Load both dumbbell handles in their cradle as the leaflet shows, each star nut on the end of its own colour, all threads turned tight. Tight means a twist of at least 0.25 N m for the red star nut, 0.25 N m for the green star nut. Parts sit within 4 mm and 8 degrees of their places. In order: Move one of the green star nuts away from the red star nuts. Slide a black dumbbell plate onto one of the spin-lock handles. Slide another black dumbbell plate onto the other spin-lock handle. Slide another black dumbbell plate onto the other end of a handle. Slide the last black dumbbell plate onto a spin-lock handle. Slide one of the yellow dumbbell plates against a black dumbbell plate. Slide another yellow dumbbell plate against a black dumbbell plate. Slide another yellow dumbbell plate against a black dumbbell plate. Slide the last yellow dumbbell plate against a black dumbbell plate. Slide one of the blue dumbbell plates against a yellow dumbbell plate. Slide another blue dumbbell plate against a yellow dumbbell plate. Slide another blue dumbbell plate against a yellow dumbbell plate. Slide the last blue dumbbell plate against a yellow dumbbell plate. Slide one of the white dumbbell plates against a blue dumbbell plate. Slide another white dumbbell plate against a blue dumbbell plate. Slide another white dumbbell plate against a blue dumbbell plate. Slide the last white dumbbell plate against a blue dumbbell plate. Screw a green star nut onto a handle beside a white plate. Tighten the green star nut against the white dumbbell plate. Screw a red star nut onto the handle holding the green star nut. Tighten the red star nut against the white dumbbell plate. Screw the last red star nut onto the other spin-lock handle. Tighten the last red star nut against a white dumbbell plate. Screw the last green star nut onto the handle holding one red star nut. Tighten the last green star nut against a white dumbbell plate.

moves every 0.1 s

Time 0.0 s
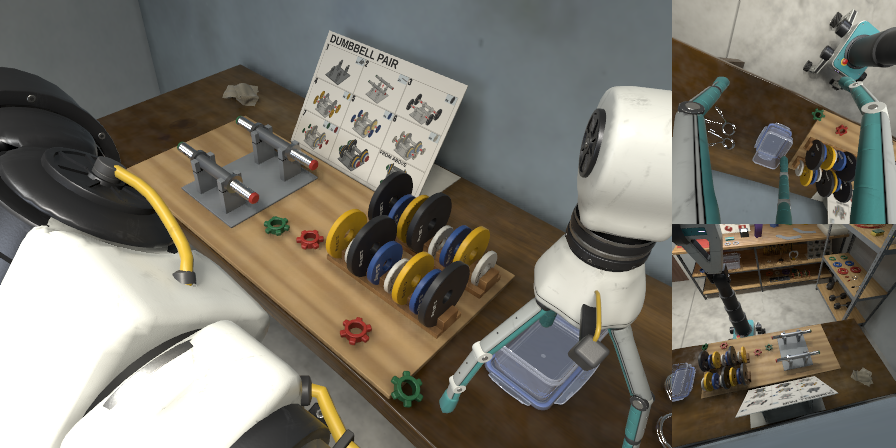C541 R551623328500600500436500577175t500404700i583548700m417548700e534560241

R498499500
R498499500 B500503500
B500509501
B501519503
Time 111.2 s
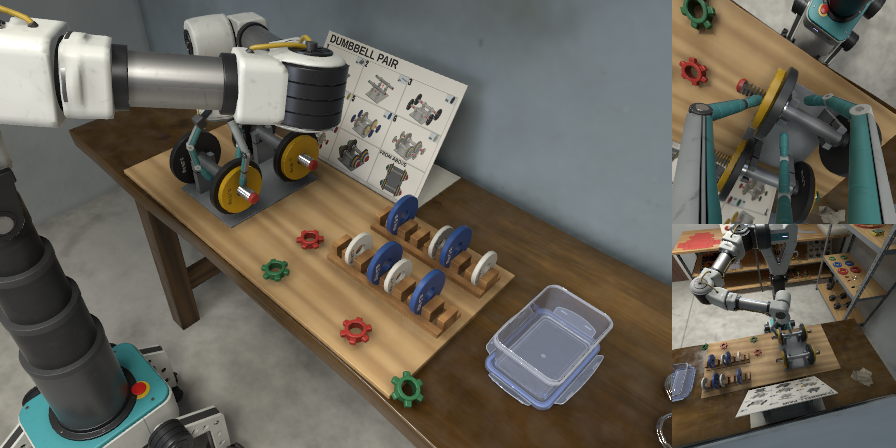C541 R440669485500600500429500570071t500457700i536521700m464521699e486581411

R503499495
Rt500501500
Rt500498500
hold
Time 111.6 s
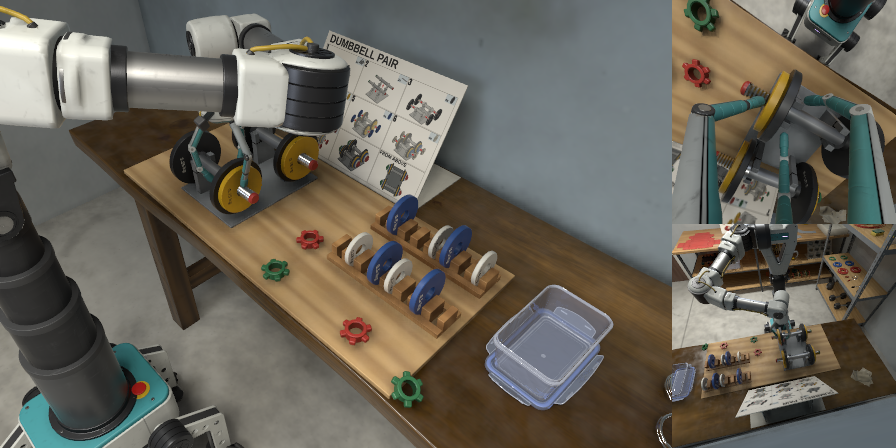C541 R441669483500600500429500570069t500460700i536521700m464521699e487581409

hold
R499488500
R500475500
R504460500
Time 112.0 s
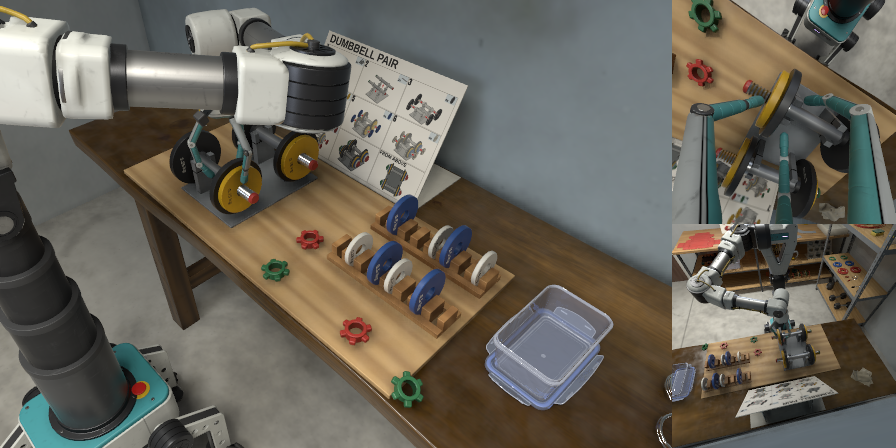C541 R441665483500600500429500570070t500459700i536521700m464521699e487580409

R511452497t500503500i497499500m502499500
R526456495t500509500i493496500m507496500
R543466491t500512500i489494500m510494500
R562480488t500512500i489494500m510494500
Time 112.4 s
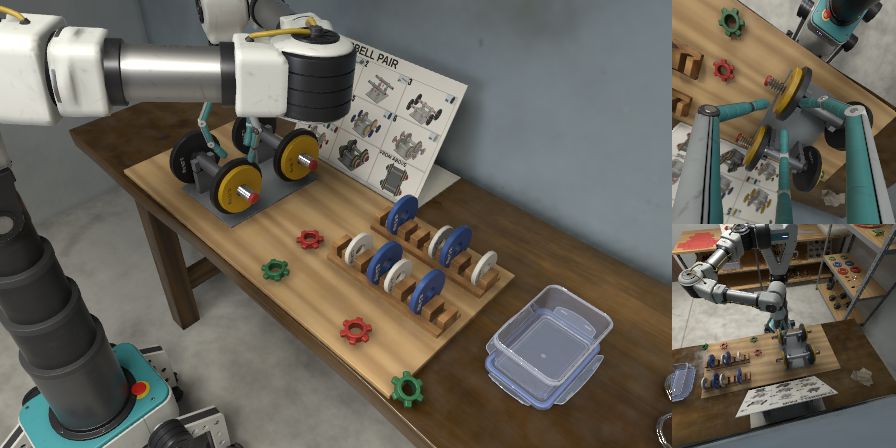C541 R450652482500600500429500570050t500470700i527516700m472516699e489574404

R576490485t500512500i489494500m510494500
R585496483t500506500i491494500m510494500e504491457
R589497483t500505500i495497500m504498500
R590498482t500504500i497498500m504498500
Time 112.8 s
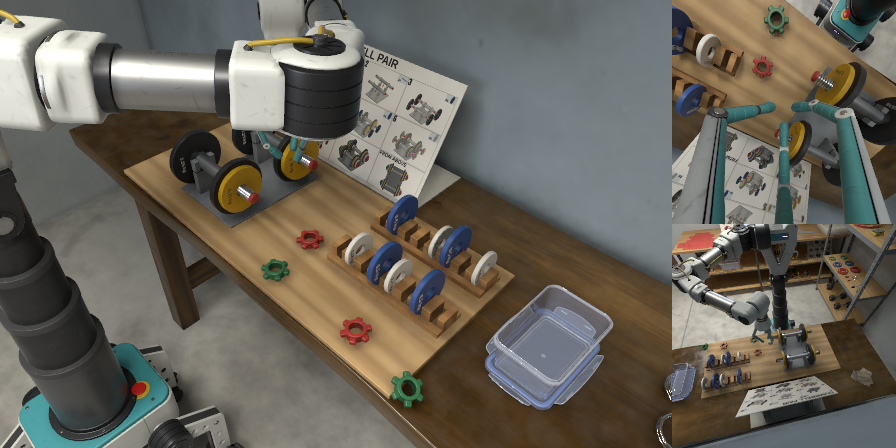C541 R477651477499600500429499570028t500479700i517510700m482511699e491571391

R590498482t500505499i495497498m504497499
R590499482t500512496i484491494m515491495
R590499482t500502499i498499499m502499499
R588502483t500496501i506503502m496502502
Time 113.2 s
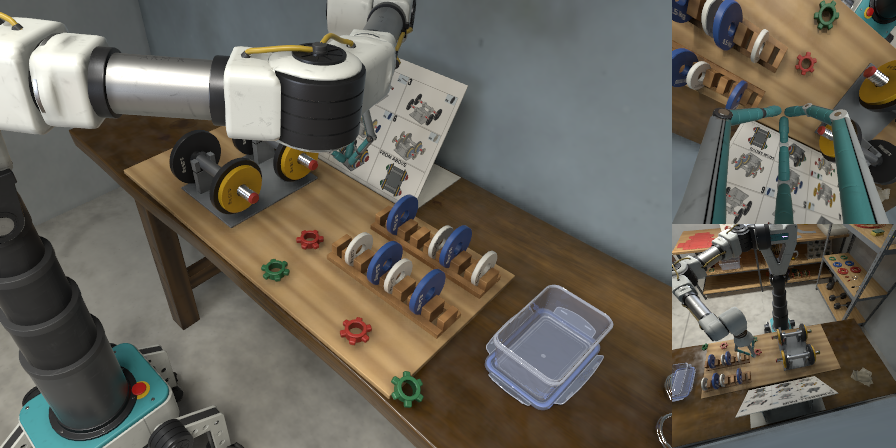C541 R506651472499600500429499570011t500487698i509505697m489506697e491570385

R582506484
R568518486t500497501
R552530489
R533537493
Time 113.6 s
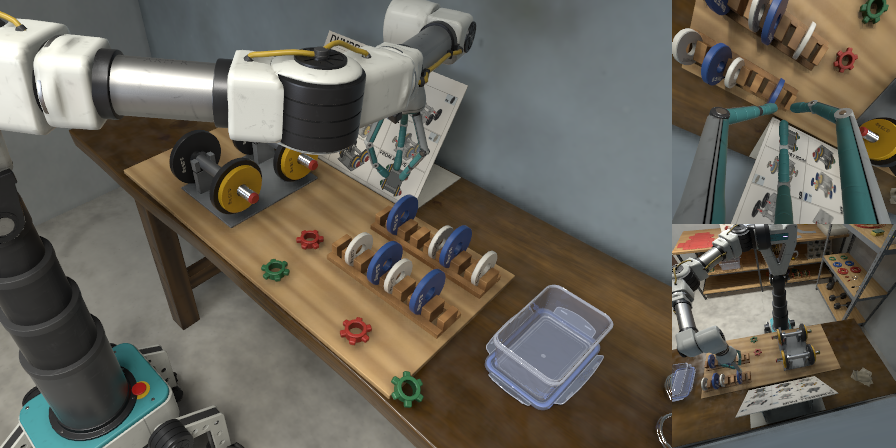C541 R527657468499600500429499570023t500482699i516509699m484509699e491572387

R518536496
R508525498
R502514499
hold
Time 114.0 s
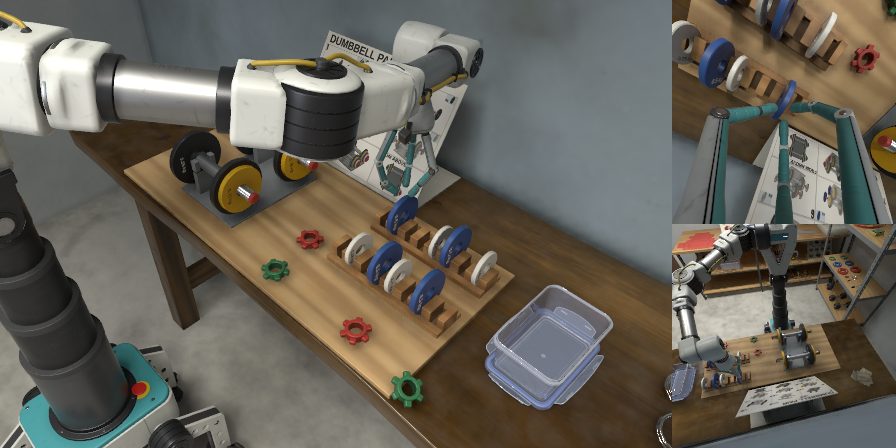C541 R531666467499600500429500570023t500482699i516509699m484509699e490577389

hold
hold
hold
R498506500
R498514500t500502500i498499500m502499500
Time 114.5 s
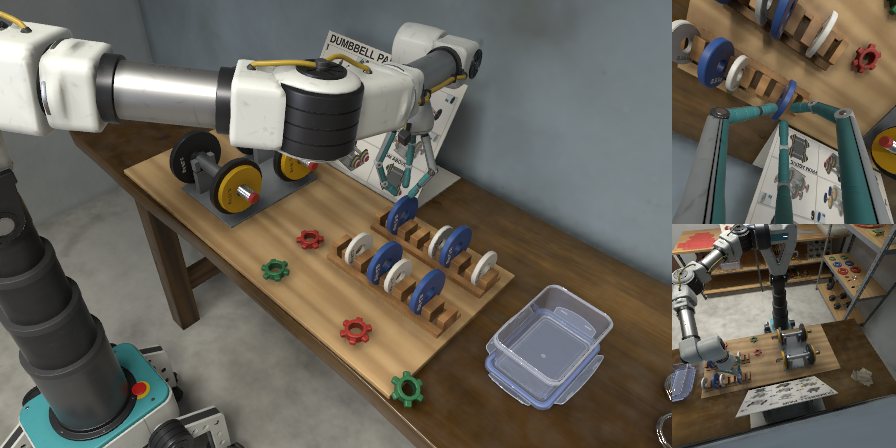C541 R531666468500600500429500570023t500482699i516509699m484509699e490577389

R498520501t500504500i496498500m504498500
R498522501t500504500m504498500
R498515501500501499500t500504500i496498500m504498500
Rt500503499i497498499m504498499
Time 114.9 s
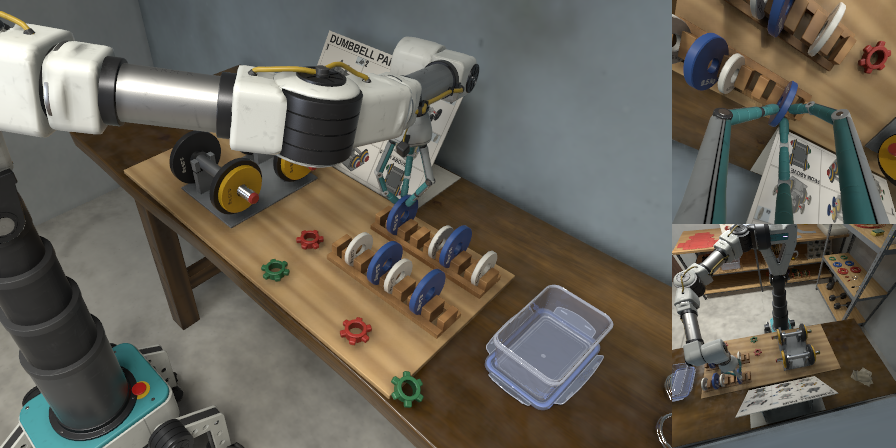C541 R531673468500600500429500570015t500485700i512507699m489507700e490580391

Rt500510496i488493495m512492495
R498500500500500500500t500518493i480488491m520487490
Rt500520492i480486490m520486489
Rt500521492i485486492m517485491
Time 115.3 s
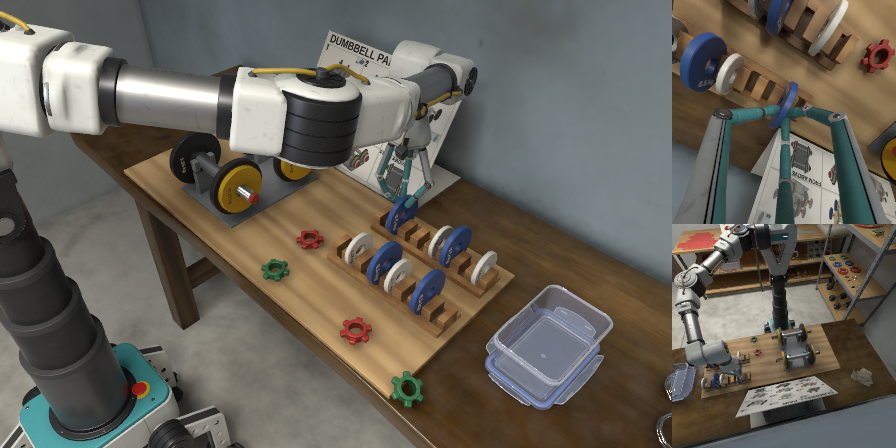C541 R531674468500600500429500571005t500487698i504506697m495506697e490580391

Rm516485491
Rt500520493i487485493m515484492
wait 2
R498497500i487484493m514483492
R498493500
R498484499i488483492m514483491
R498475500
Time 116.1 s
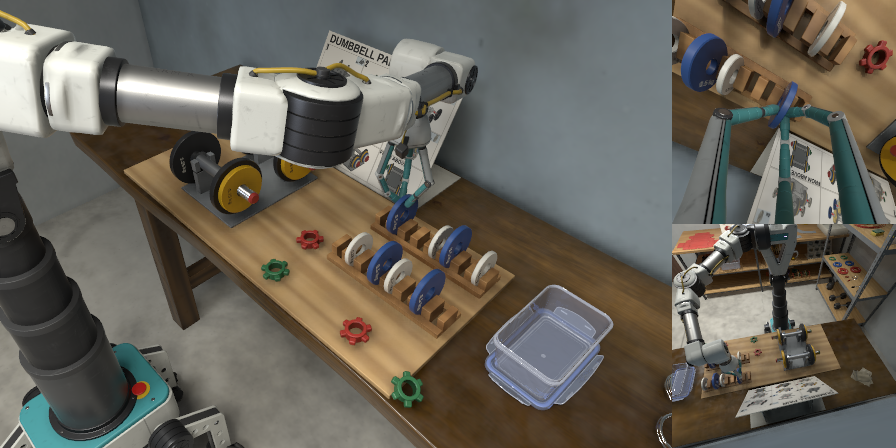C541 R531672468500600500429500571005t500486699i505504697m495504698e490580391

R497470501m513483491e502486497
R493472503
R483479508i489483492m512483492
R471487515
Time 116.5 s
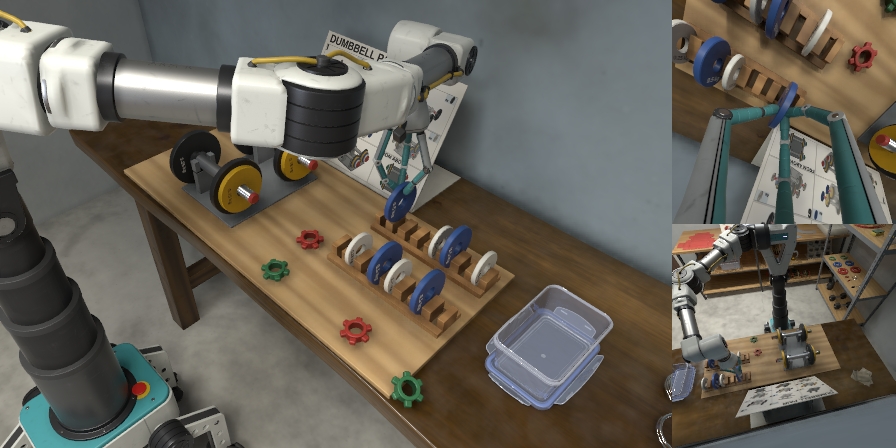C541 R528665469500600500429500571005t500486699i505504697m495504698e490576389

R457493522
R447496528i490483493m511482492
R440498532
R437498533
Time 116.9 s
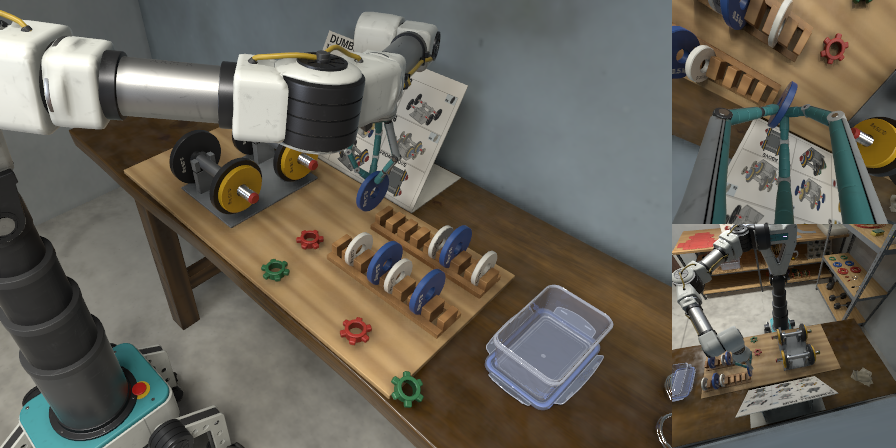C541 R513664478500600500429500571005t500485699i505504697m495504698e490576392

R438499532t500523491i491483493m510482492
R440499531t500522492i482489490m519488490
R448498526
R459498521
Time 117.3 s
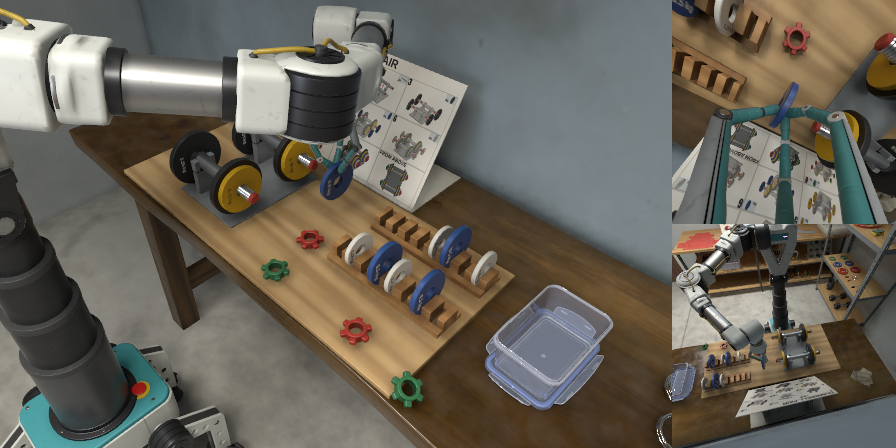C541 R495665487500600500429500571005t500486699i504505697m496505698e490577398

R474497513
R486497507500499501500
R494497502
hold
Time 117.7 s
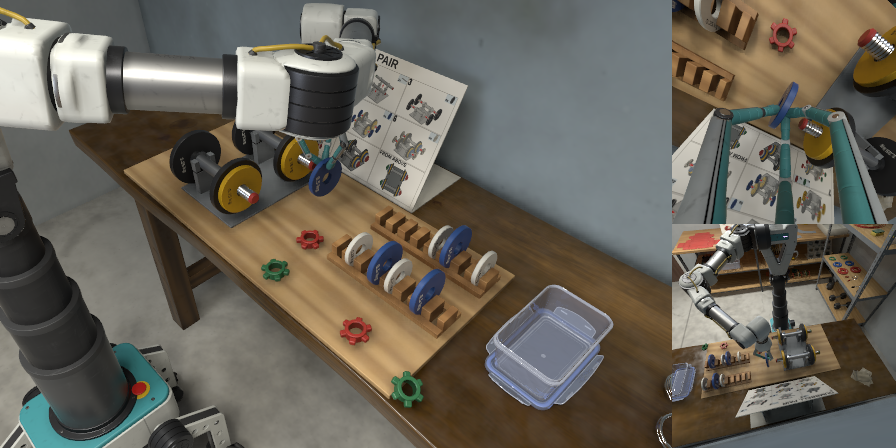C541 R490665489500600500429500570005t500486699i504505697m496505698e489577401

hold
hold
R496498508500501499500
R492499517499501498500
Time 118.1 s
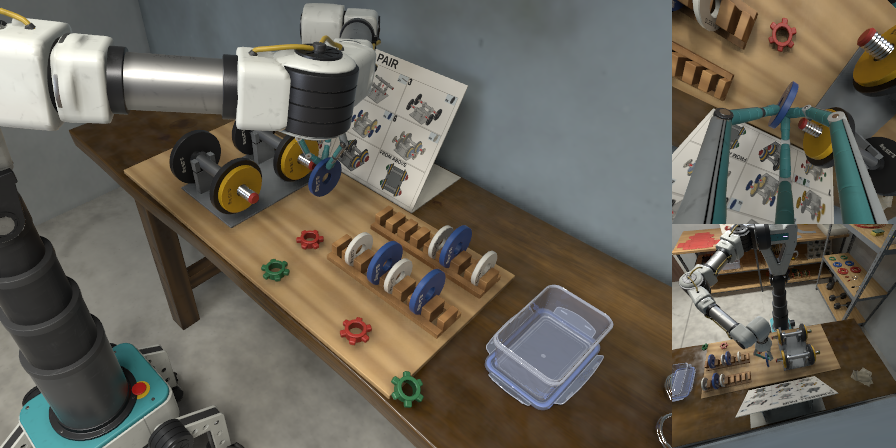C541 R490665490500600500429500570005t500486699i504505697m496505698e489578402

R488500525499501497500
R486500528499501497500e494499531
R486499524499501498500
R486498519
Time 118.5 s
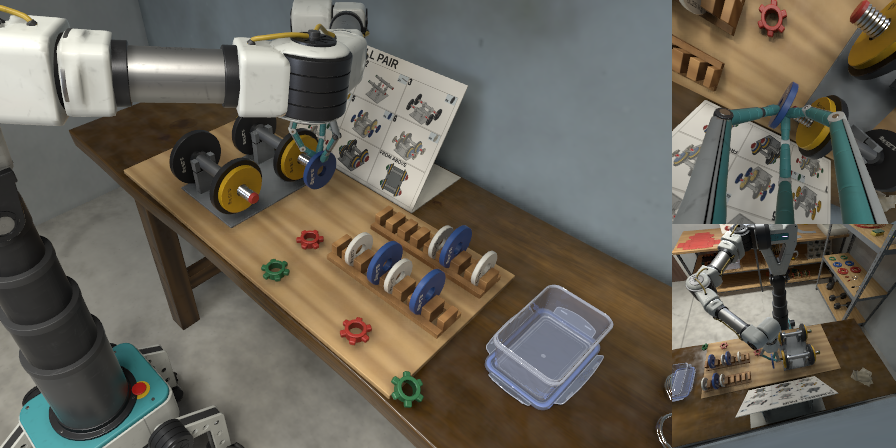C541 R486666498502600498430503571005t500486699i504505697m496505698e487577410

R487498514
R487498512
R485497513
R483499515t500515494i487490493m514490492
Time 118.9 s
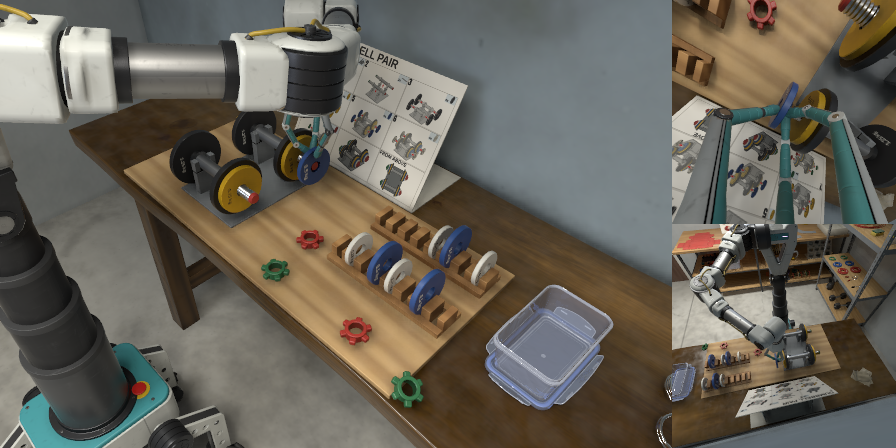C541 R482666502502600498430503571005t500486699i504505697m496505698e486578415

R486498512t500505498i495497498m505496498
R491498508t500499500i501500500m499500500
Rt500499500i501501500m499501500
Rt500499500i501502500m499501500
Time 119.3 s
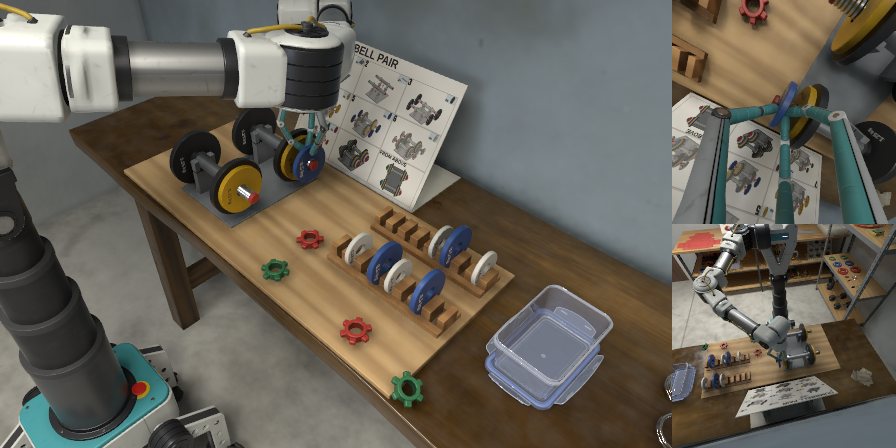C541 R480666505502600498430503571008t500483699i506505697m494505698e485578418

Rt500499500i502502500m498502500
Ri502503500m498502500
Rt500500499i502504500m498503500
R498498500t500500499i502504500m498503500
R498491500i502505501m498503501
R497483500t500497500i506507501m494505501
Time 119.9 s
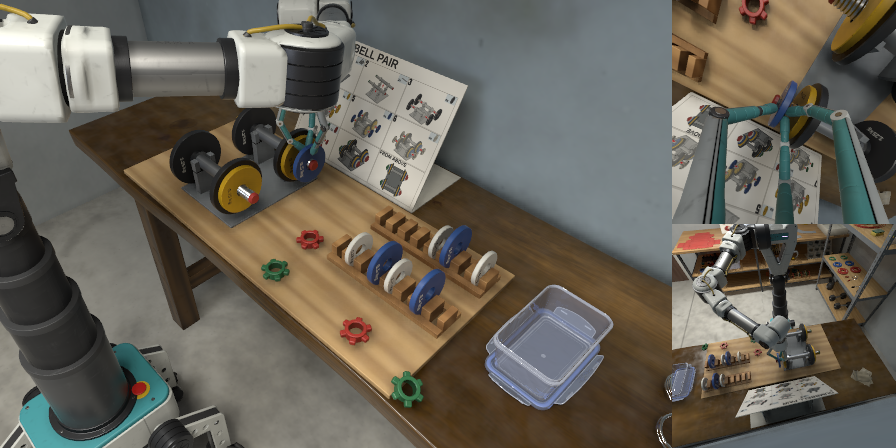C541 R480666505502600498430503571012t500482699i508506697m492506697e485578418

R497476501501500501500t500491501i515511502m485509502
R497474501502499501500t500486501i523513502m478512501
R495478504502499502500t500483500i527515501m480510500
R492485506t500483500i526514500m485507500
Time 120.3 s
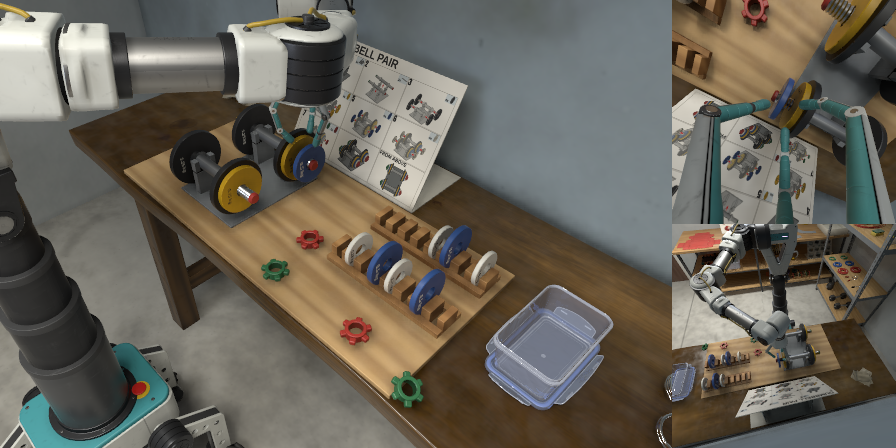C541 R479658505501600500429501571057t500466699i531520699m470519699e486575417

R489493508t500484500i513506500m488506500
R488497510t500489500i504501500m491504500
R488500510t500496500i498498501m495503501
R489504509
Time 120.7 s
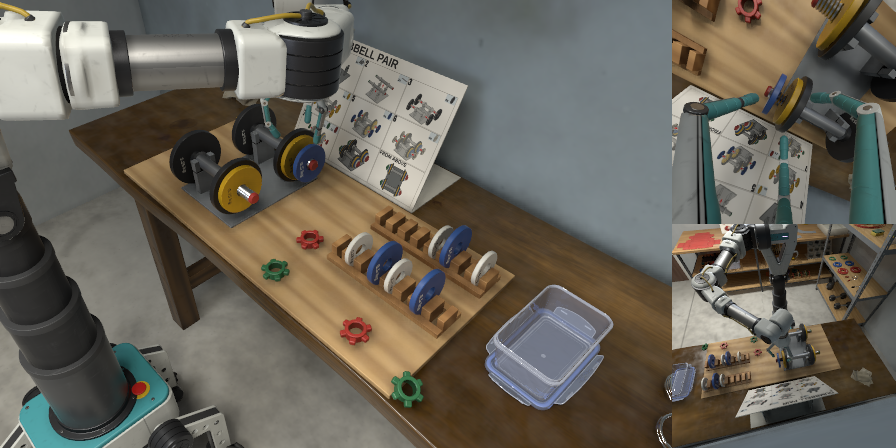C541 R476657508500600500429500571086t500450699i544526699m458524699e485575420

R491513507m499500500
R494522504
R496529502
R497530502
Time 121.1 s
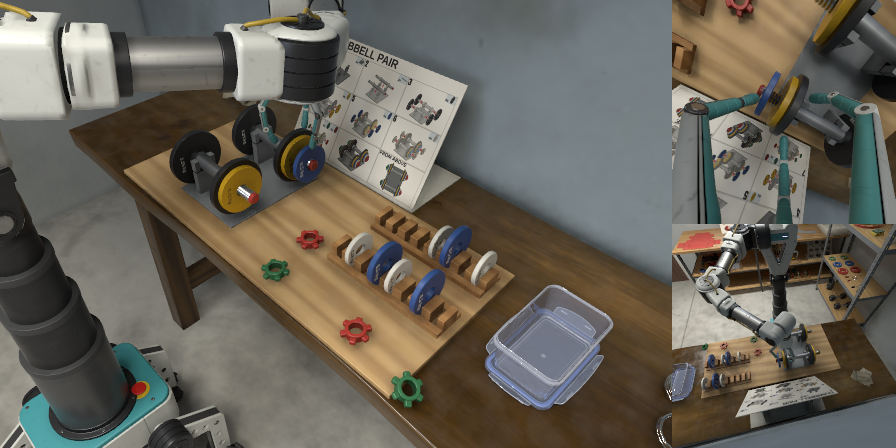C541 R474663510500600500429500571085t500451699i543525700m457524699e484578422

R493523506
R488514511
R485505515
R484501514
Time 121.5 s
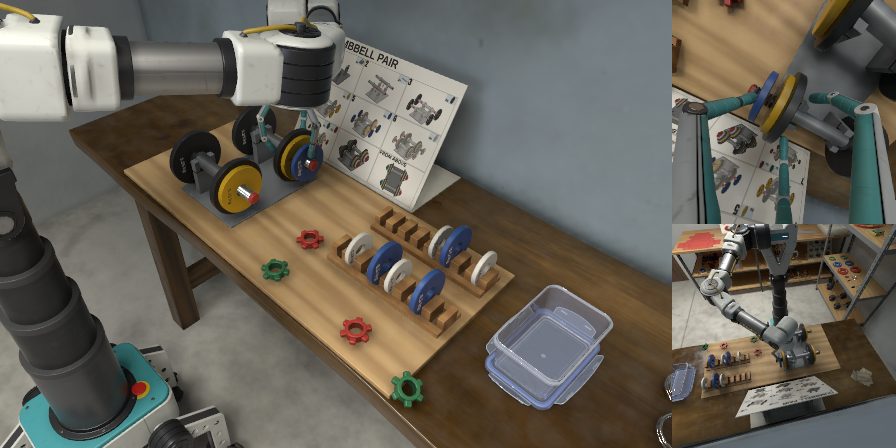C541 R472669512500600500429500571087t500449699i543525700m457524699e482581425

R492500507
R500499498t500503500
R504499495
Rt500504500
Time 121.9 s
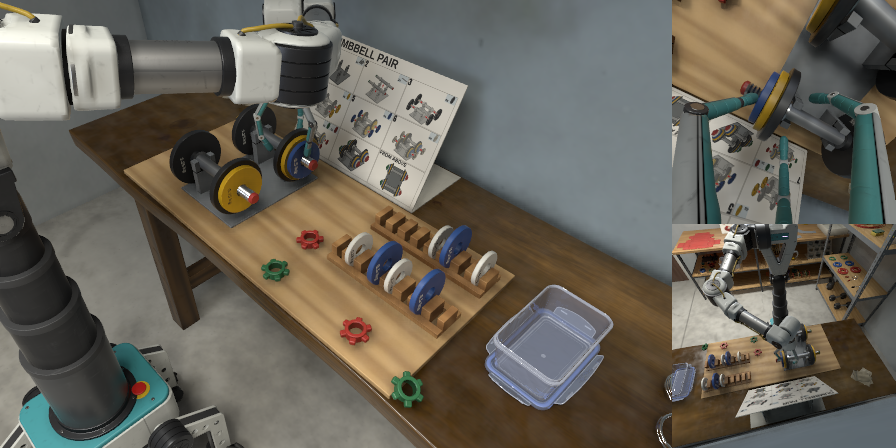C541 R471669513501600500429500571085t500451699i543525700m457524699e481581426

Rt500501500
Rt500499500
hold
hold
R498487499
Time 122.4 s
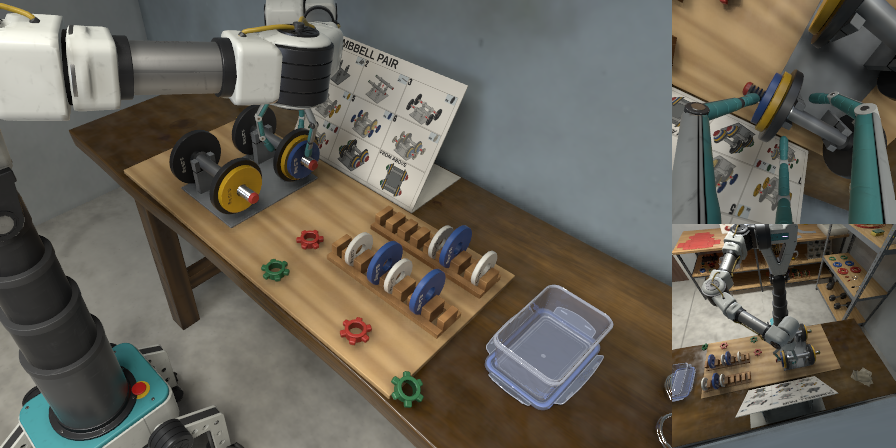C541 R472669513500600500429500571085t500451699i543525700m457524699e481581426

R499475499t500503500i498498500m503499500
R501462495t500508500i493496500m507496500
R505458488t500512500i490494500m511494500
R514464474t500512500i490494500m510494500
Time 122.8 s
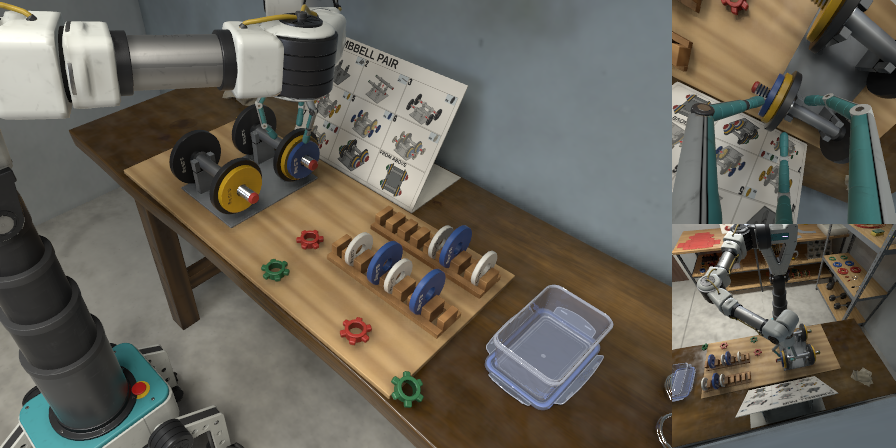C541 R473659511501600501429500571065t500462700i534520700m466520699e483577424

R523475458t500512500i489494500m510494500e516485457
R533486442t500512500i489494500m510494500e518488440
R539493430t500512500i489494500m510494500
R543497423t500505500i490494500m510494500
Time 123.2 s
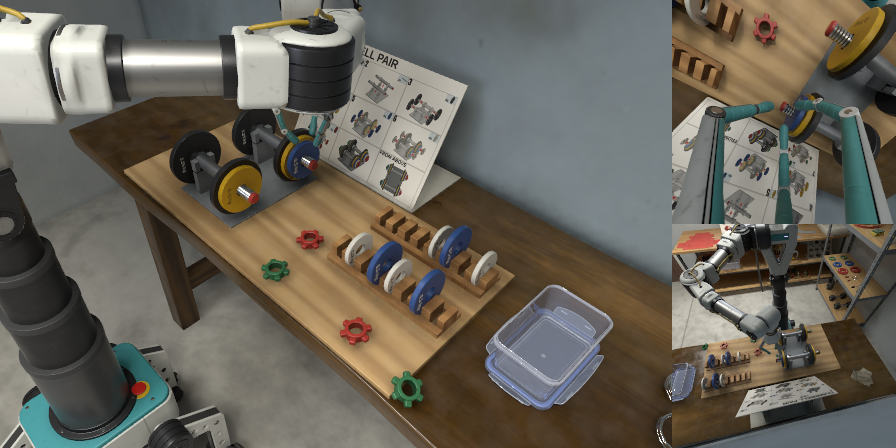C541 R483654494501600501429500571034t500478700i521512700m479512699e489572407

R544498419t500505500i495497500m504498500
R545499418t500504500i497498500m504498500
R545499418t500506498i493496497m506497498
R545499419t500501500i499499500m501499500
